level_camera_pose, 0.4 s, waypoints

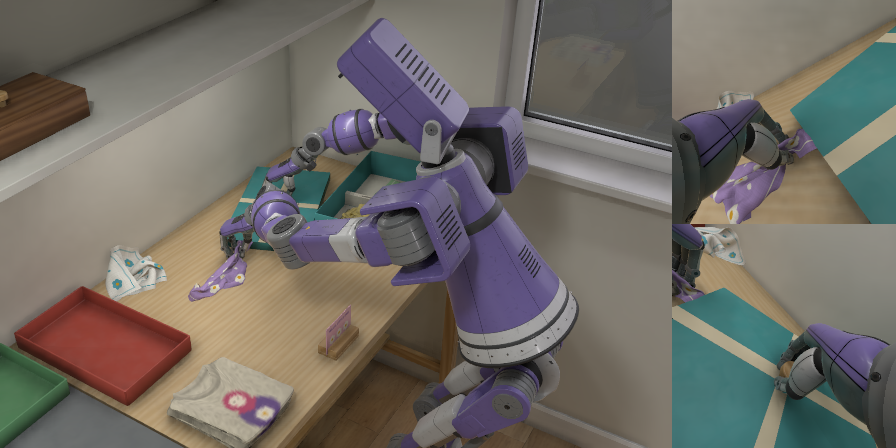R -164 1242 1984, -3 100 -4, -99 -2 16, 14, tips 16 36 122, 22 61 124, 4 68 124, -13 62 121. L -264 1264 1764, -4 100 1, 96 4 -26, 0, tips 15 -36 125, 22 -52 126, 2 -49 127, -12 -47 122. Base. Camera 1281, 0 55 83, 100 0 0
R459811746497600496401498516014t500500500i500500500m500500500r500500500 L434816691496600501596504474000t500500500i500500500m500500500r500500500 B500500500

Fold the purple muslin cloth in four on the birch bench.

R459812746498600496401498515000t496525489i498485494m501492499 L434816690496600501596504474000t505464482i497520490m504512493
